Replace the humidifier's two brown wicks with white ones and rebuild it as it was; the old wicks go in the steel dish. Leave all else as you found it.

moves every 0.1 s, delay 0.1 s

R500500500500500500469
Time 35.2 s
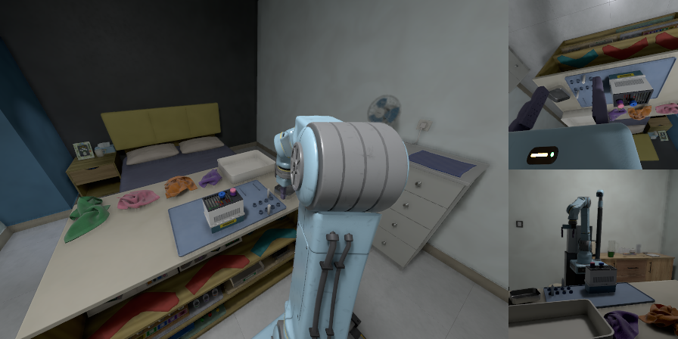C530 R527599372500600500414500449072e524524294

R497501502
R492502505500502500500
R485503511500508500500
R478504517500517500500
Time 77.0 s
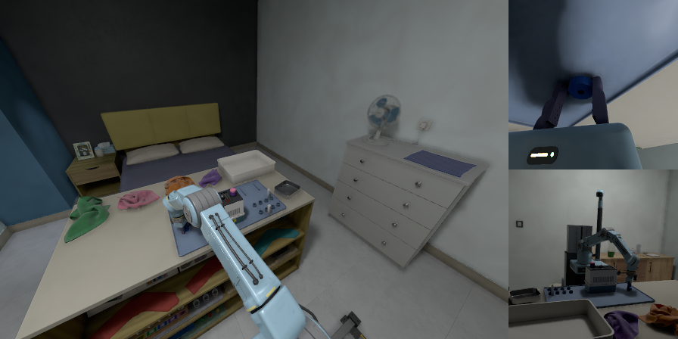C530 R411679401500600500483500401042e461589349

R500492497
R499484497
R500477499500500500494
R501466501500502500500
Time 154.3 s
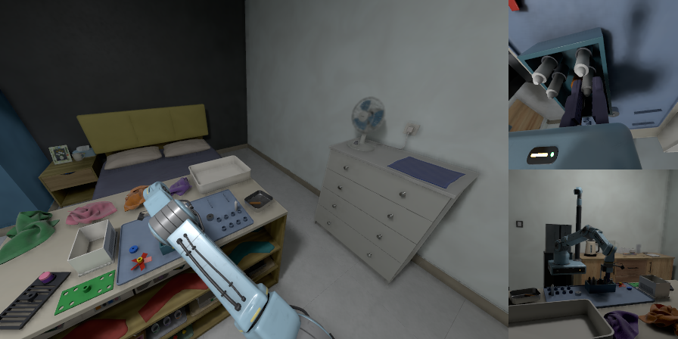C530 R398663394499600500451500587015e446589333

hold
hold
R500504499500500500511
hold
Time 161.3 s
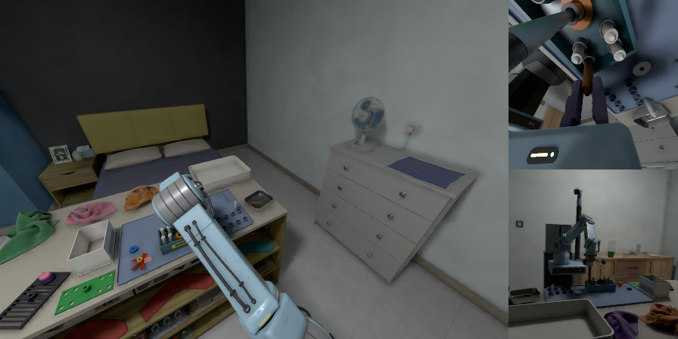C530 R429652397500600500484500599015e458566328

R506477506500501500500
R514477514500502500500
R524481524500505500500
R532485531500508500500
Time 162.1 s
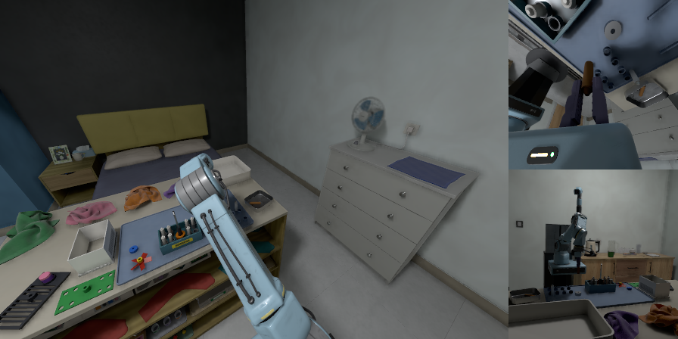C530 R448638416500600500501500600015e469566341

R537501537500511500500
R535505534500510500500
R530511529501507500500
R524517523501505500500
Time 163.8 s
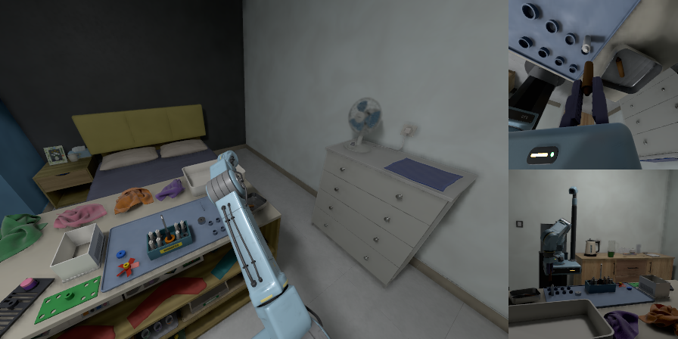C530 R469645436500600500518500598015e479578356

B500439500
B499439500
B500443501
B501450501
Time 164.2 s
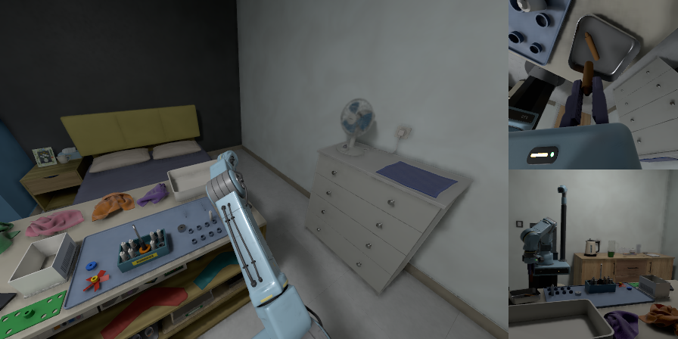C530 R469645436500600500518500598015e478578356

B500459501
B499470500
B500483500
hold
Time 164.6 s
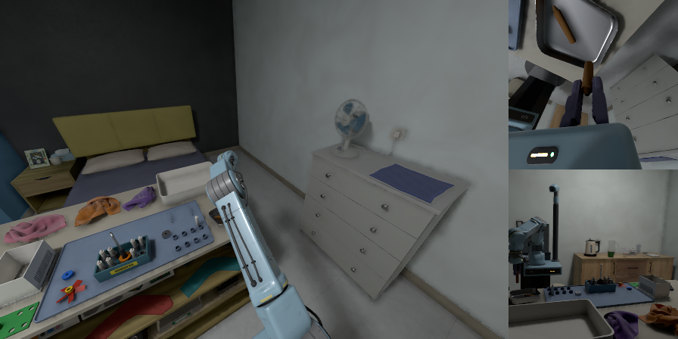C530 R469645436500600500518500598015e478578356

hold
R500500499
hold
hold
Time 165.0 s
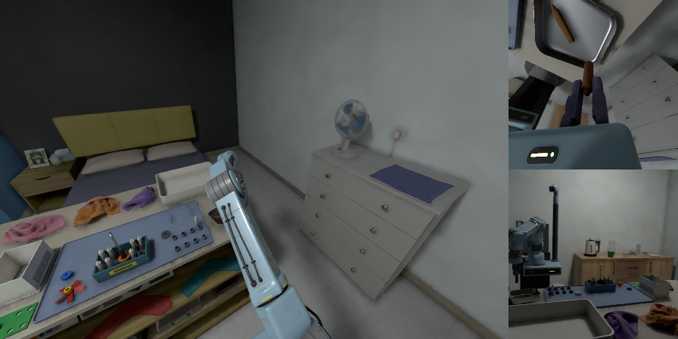C530 R469645436500600500518500598015e479578356

hold
R502505499
R503511499
R503520499
R503528499
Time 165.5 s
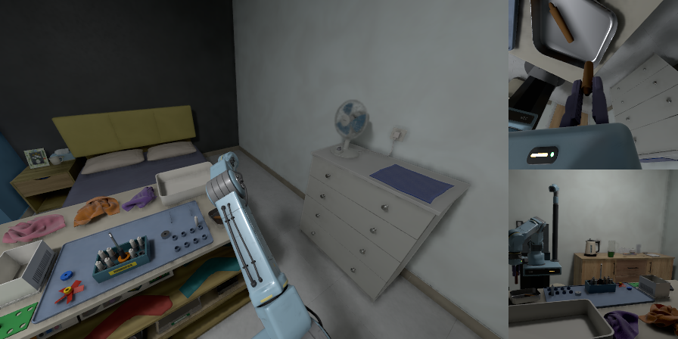C530 R470648435500600500518500598015e478579357

R502532499
R501531499
R500528500
R501522500
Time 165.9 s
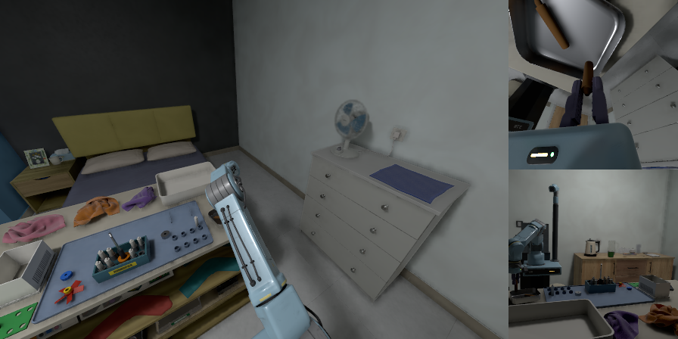C530 R470662435500600500518500598015e477585358

R501517500
R499512500500500500508
R493506501
R487502502500500500507
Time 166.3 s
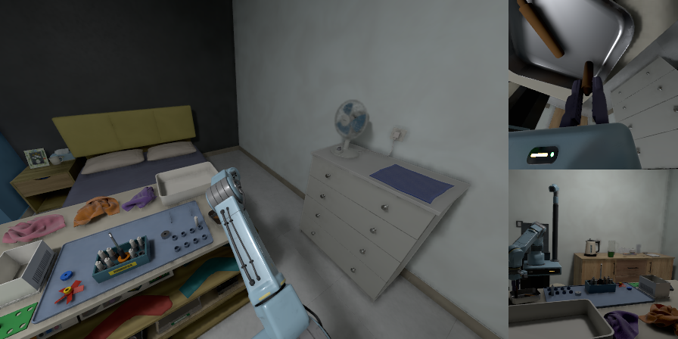C530 R470668435500600500519500598016e476588360

R483503503
R483505503
R483507503
R483509502
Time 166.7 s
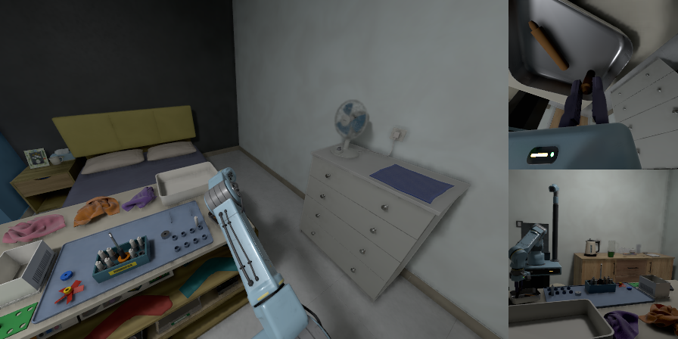C530 R464669437500600500519500598016e474592360

R484511502
R486513502
R489515502
R491516502
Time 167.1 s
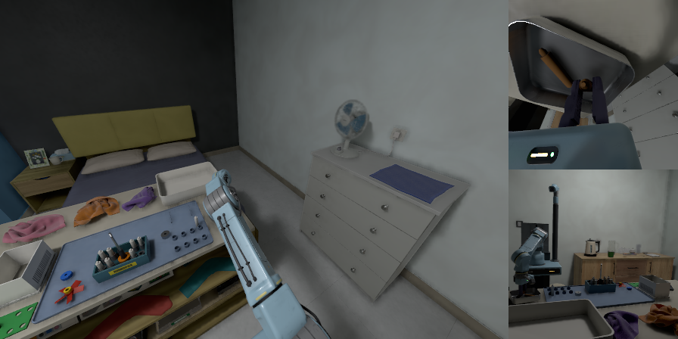C530 R457673438500600500518500598016e472599361

R494514501
R497511501
hold
R500502500
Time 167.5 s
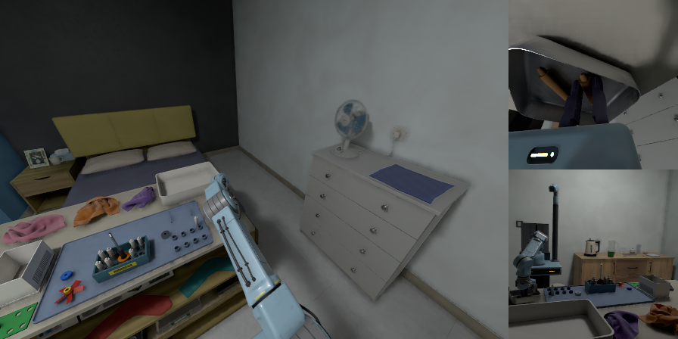C530 R455679438500600500518500598016e472603362

hold
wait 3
R499500500
hold
hold
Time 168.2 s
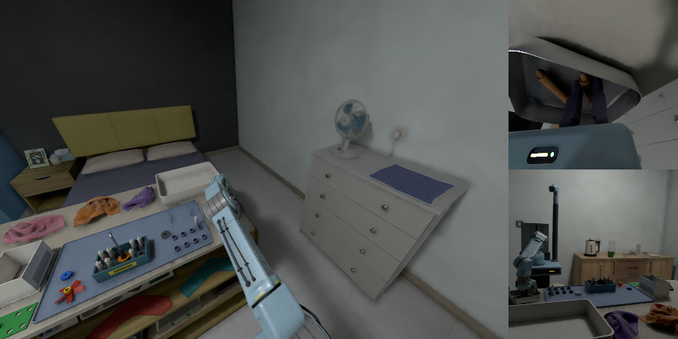C530 R455679438500600500518500598015e472603362

hold
R500500500500500500511
hold
hold
hold
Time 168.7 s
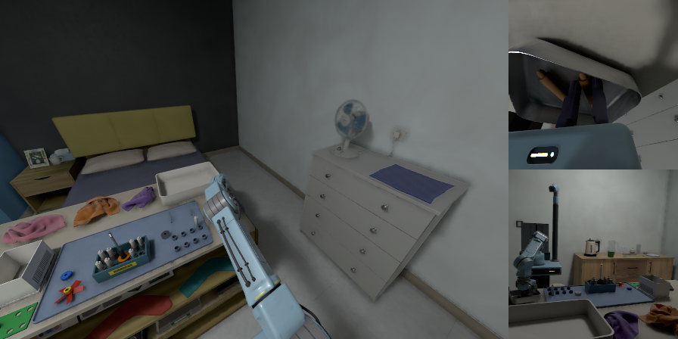C530 R455679438500600500518500598026e472603362

hold
hold
hold
R500497502
R500494504
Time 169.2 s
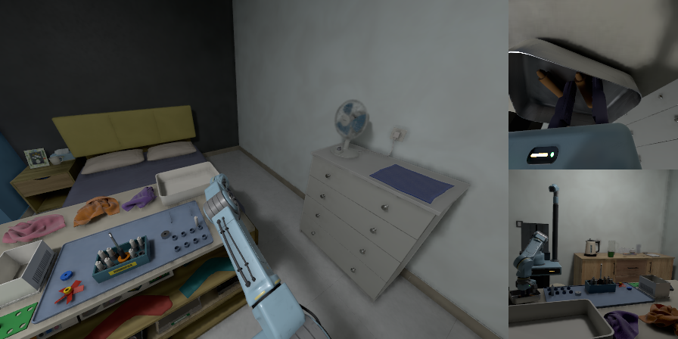C530 R455679438500600500518500598026e472603362

R501490504
R501487501
R500481500
R498476499
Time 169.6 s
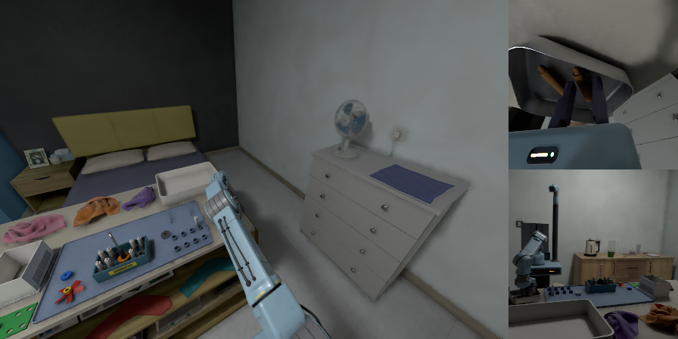C530 R455674439500600500519500598026e473600362

R493472496500498500500
R486470491500496500500
R477472485500492500500
R471476481500489500500
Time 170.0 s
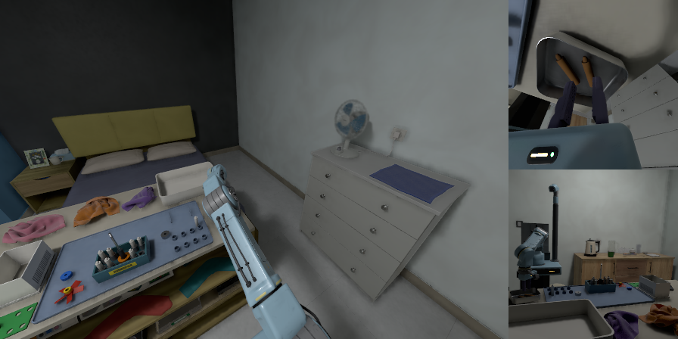C530 R451662436500600500514500599026e471593358

R466480478500488500500
R466484477500488500500
R465487477499488500500
R466490477499488500500
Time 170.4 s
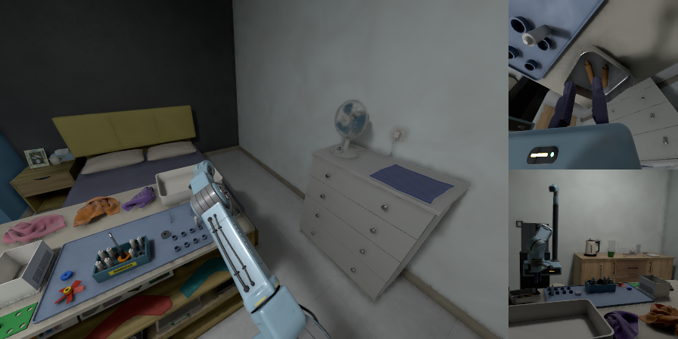C530 R437653427500600501496499600026e464587351

R471498481500491500500
R477504484500494500500
R486509491
R494509496500499500500
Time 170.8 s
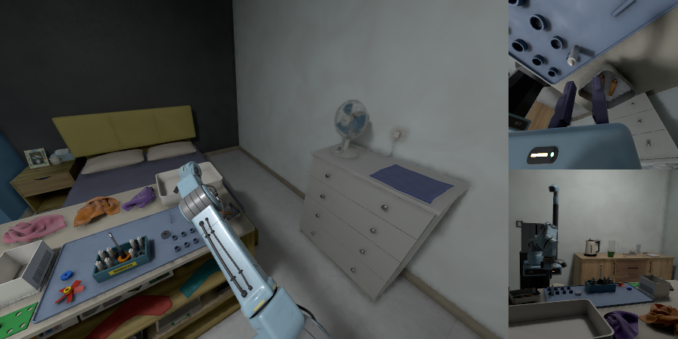C530 R425653419500600500484500599026e459587347

R499506499
hold
hold
hold
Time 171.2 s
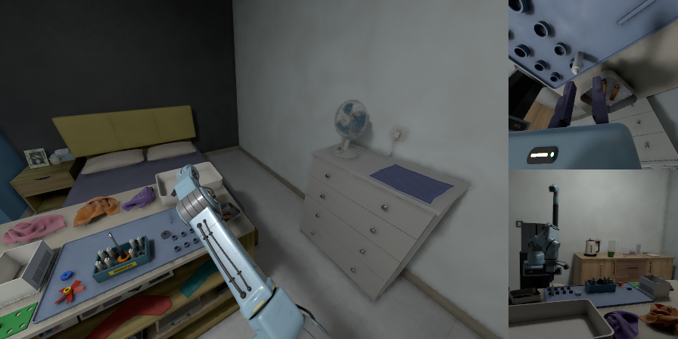C530 R424655419500600500484500599026e459588347

R500502497
R500504493
R500509490
R501515490
R501522494
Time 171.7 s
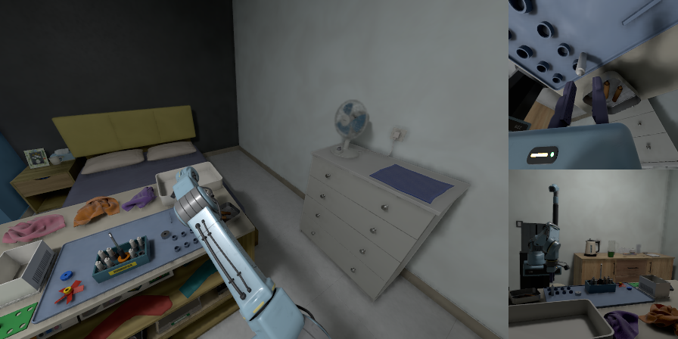C530 R424658416500600500484500599026e457586344

R500524497
R500519497500500499500
R501510496
R501504497
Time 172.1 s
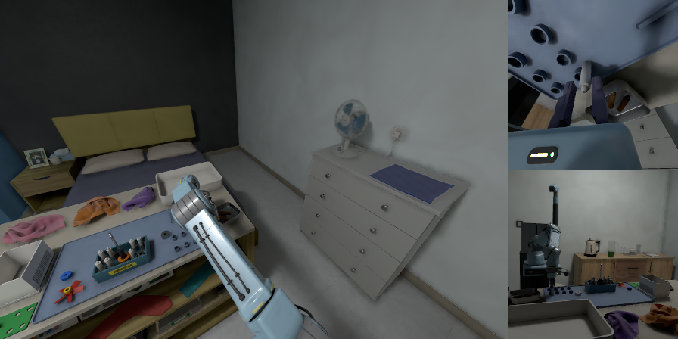C530 R424667414500600500484500599026e456588344

hold
hold
R500499500500500500485
hold
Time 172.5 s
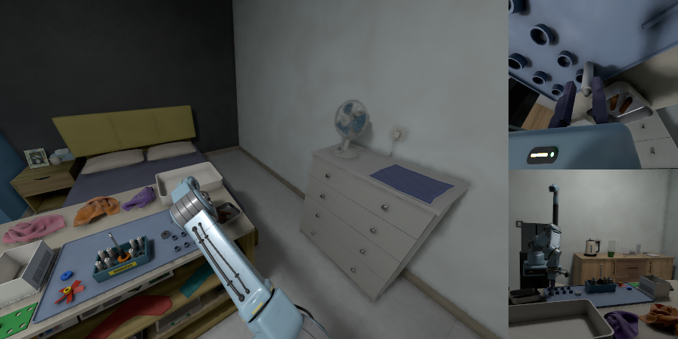C530 R425667413500600500484500599026e456588343

hold
hold
hold
R500500500500500500495
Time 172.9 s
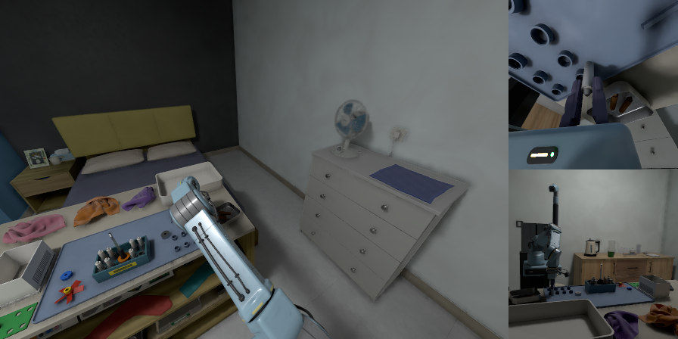C530 R425667413500600500484500599015e456588343

hold
hold
R500497500
R500492500
R500485500
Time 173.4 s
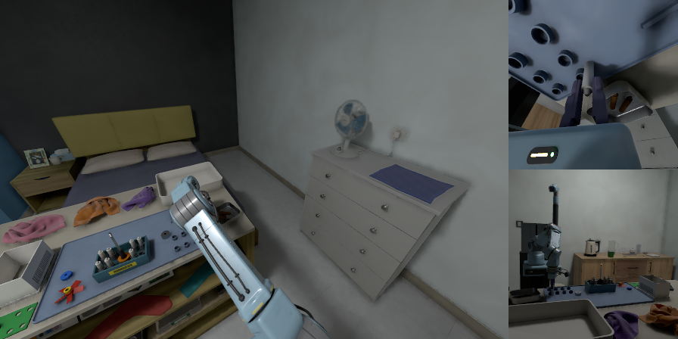C530 R425666413500600500484500599015e456587343

R499480499
R494475494
R487473487
R478475478
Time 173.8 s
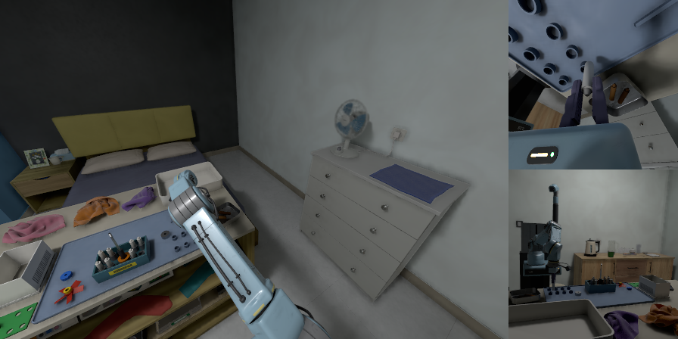C530 R422655410500600500484500599015e456582340

R471477471
R467479467
R467481466
R466483465
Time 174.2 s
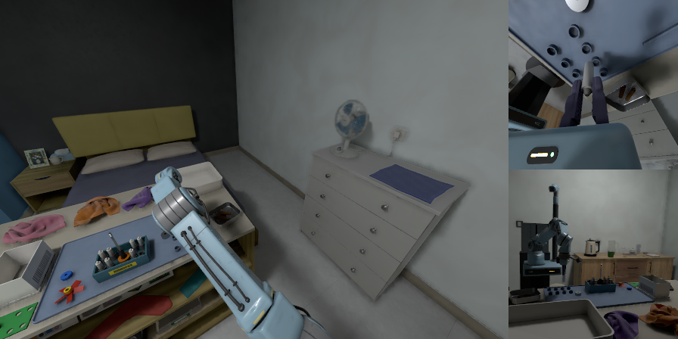C530 R409646397500600500484500599015e451577330

R466484465
R465486465
R465488465
R465492465
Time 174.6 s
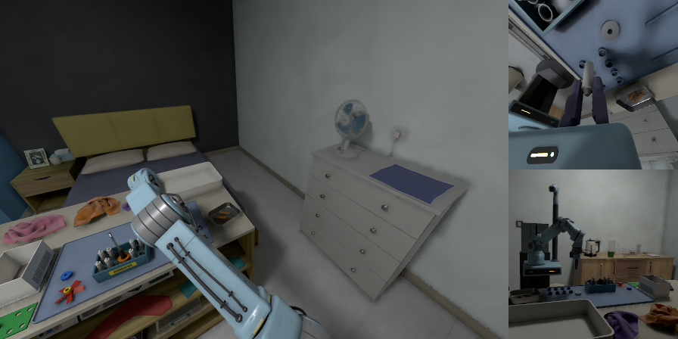C530 R393640382501600500484500599015e445576320

R466495465
R470502470
R477509477
R487512486
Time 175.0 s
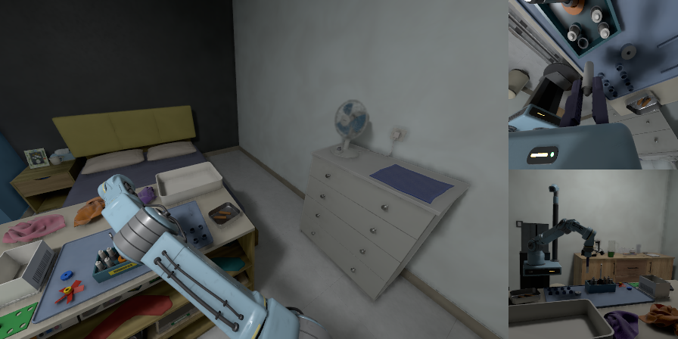C530 R381640369501600500484500599015e440580314

R494510494
R499506499
hold
hold
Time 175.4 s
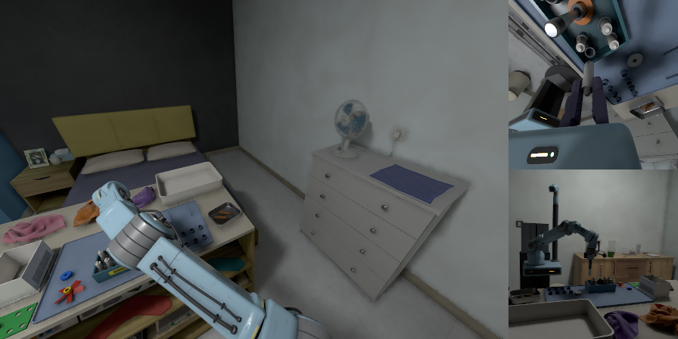C530 R379643367500600500484500599015e439581313

hold
R500507500
R500516500500501500500
R500526500
R500529500
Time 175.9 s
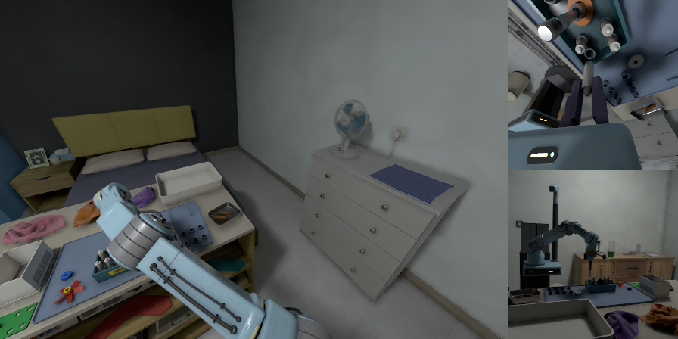C530 R379648367501600500485500599015e438583313

R500521500
R500510500
R500505500
R500506500
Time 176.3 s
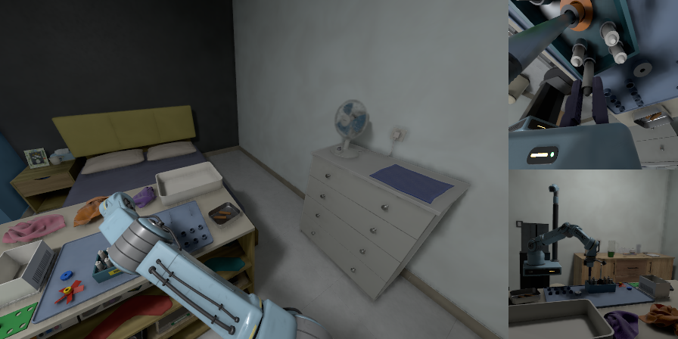C530 R379656367500600500485500599015e437586313

R500506500
R500504500
R500502500
R500502500
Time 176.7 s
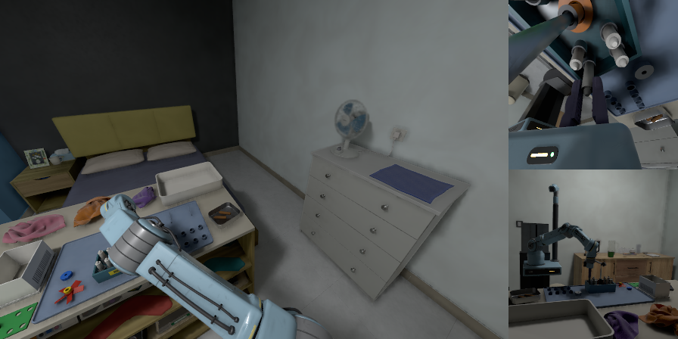C530 R379658367500600500485500599015e437586314

hold
hold
R500504500
R500507500
R500510500
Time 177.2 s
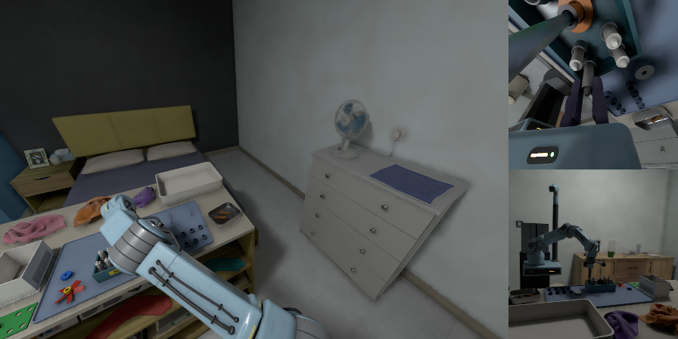C530 R379658367500600500485500599015e437587314

R500512500
R500511500
R500509500
R500507500
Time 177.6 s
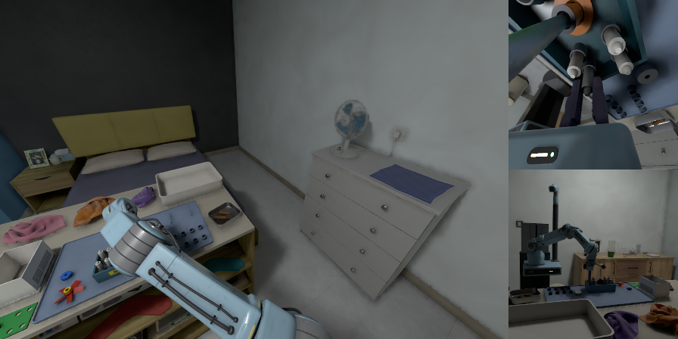C530 R379662367501600500485500599015e436588314

R500506500
hold
hold
R500503500500500500511
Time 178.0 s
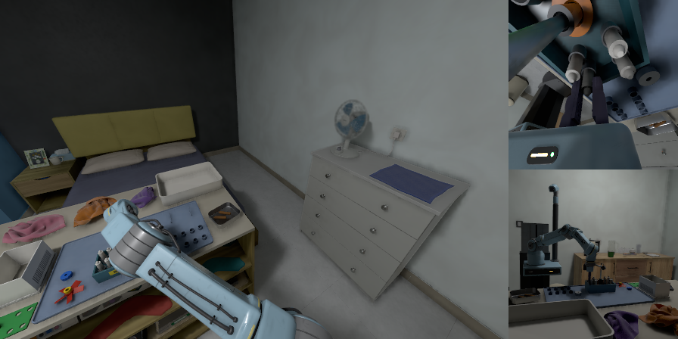C530 R379663367500600500485500599015e436589314

hold
hold
hold
hold
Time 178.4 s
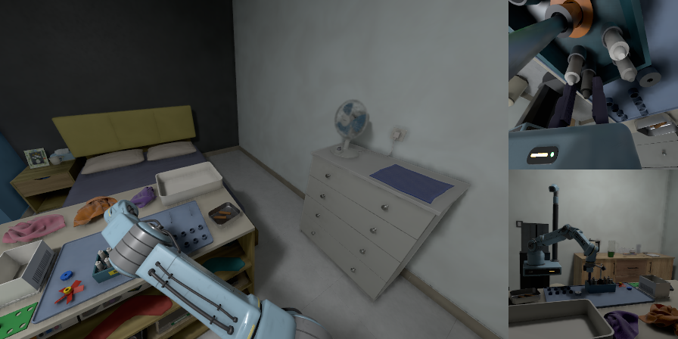C530 R379664367500600500485500599026e436589314

hold
R499497503
R499492505
R500485504
R500476501
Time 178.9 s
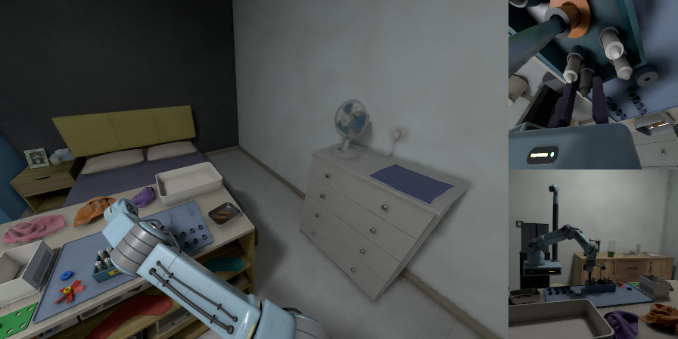C530 R379662368500600500485500599026e436588315

R499467500
R499462499500499501507
R499466497499495507500
R498470494497490514500
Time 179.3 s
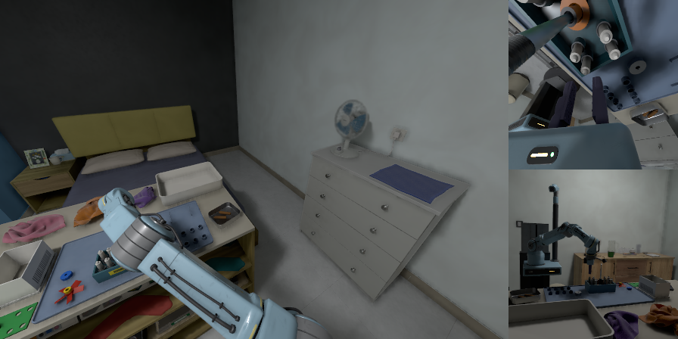C530 R379647368498600500483500599029e440580314

R497472491494485521500
R496472490491481525500
R497474490491482523500
R497478491491486519500
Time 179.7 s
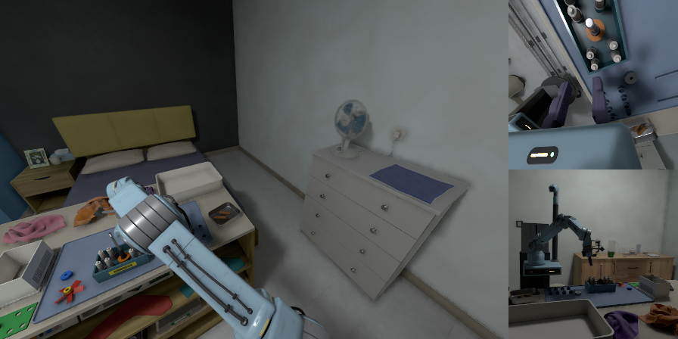C530 R377635364469594486460500592033e452565318

R497485491494491512500
R498491494497496506500
R499496496
hold
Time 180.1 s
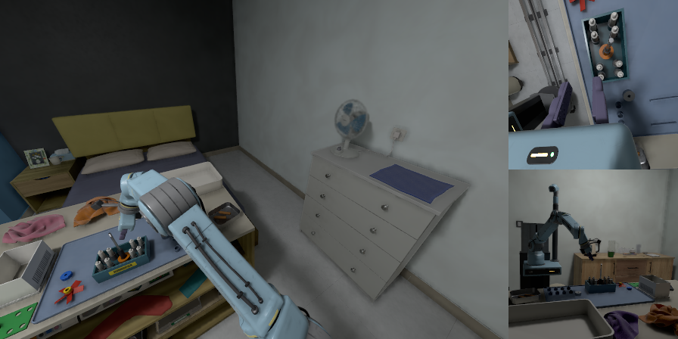C530 R377629361457587476450500587033e456562321

hold
hold
B500503500
B500510500
B500519500
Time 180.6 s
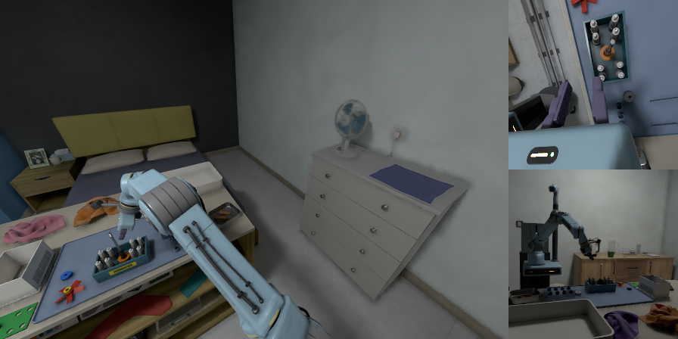C530 R376629361457587475450500587033e455562320

B500529500
B500539501
B500547501
B500554501
